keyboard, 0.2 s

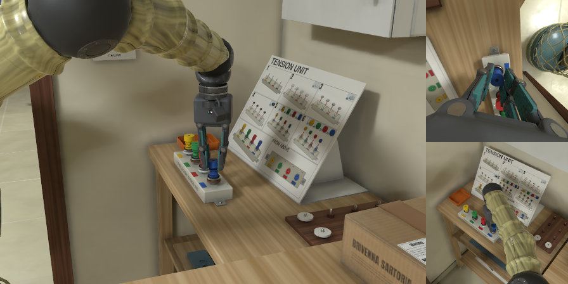R 3 392 1011, 1 100 0, -99 1 12, 23. Camera 443, 0 33 94, 100 0 0

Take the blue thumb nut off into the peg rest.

> q23 x22
